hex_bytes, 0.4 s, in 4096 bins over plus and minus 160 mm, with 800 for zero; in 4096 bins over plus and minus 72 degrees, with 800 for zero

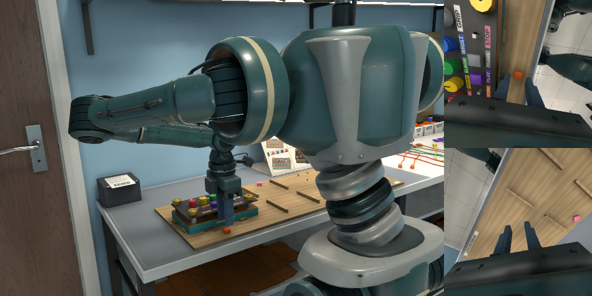R 270 323 1110, 0 100 0, -97 0 25, 27. L -13 397 873, 0 100 0, 42 0 -91, 31. Base. Camera 448, -1 24 97, 100 6 0

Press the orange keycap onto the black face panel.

800800800800800800C128017FF8787EE7F7800B7E800800800
